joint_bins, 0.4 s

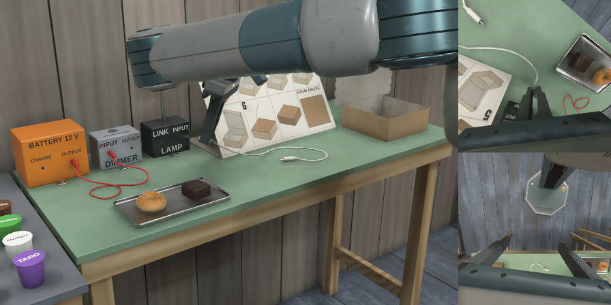R joints 107 31 -77 138 -65 93 -71, 360 -108 333, 0 0 -100, 0 100 0, 128. L joints 76 31 -83 85 60 -92 100, 727 234 86, 22 23 -95, -71 70 1, 12. Torso joints 728. Base. Camera -399 702 522, 84 -40 -36, -43 -90 -2

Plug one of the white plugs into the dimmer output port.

128 128 128 128 127 128 128 255 128 157 126 127 135 162 50 1 129 128 128 128
